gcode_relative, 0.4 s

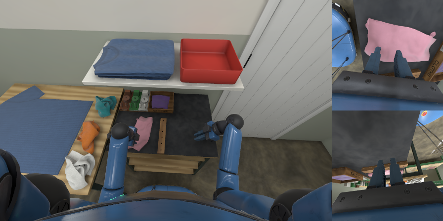R 430 -157 90, 0 60 -80, -100 0 0, 15. L 409 200 68, 27 -4 -96, 96 -11 27, 33. Head 3 54. Camera 103 4 794, 58 3 -81, 5 -100 0

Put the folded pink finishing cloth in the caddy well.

T2 G91 G1 X-40.5 Y5.3 Z-7.2 A-0.3 B-2.7 C-1.5 S36.2
